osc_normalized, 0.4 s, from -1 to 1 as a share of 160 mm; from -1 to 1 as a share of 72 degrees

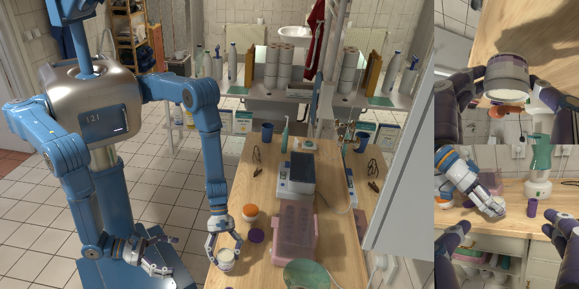R 564 39 916, 53 82 -21, 84 -55 0, 102, tips 0 -60 145, 12 59 146, -12 59 146. L 624 202 856, 54 -20 -82, 34 94 -1, 53, tips 0 36 145, 12 -34 146, -12 -33 147. Camera 1185 -177 1733, -72 45 -54, 54 84 -1

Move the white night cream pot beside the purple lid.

[0.000, 0.000, 0.000, 0.000, 0.000, 0.000, -0.61, 0.000, 0.000, 0.000, 0.000, 0.000, 0.000, 0.000, 0.000, 0.000, -0.236, 0.400, -0.029, 0.000, 0.000, 0.000, 0.40, 0.000, 0.000, 0.000, 0.000, 0.000, 0.000, 0.000, 0.000, 0.000]
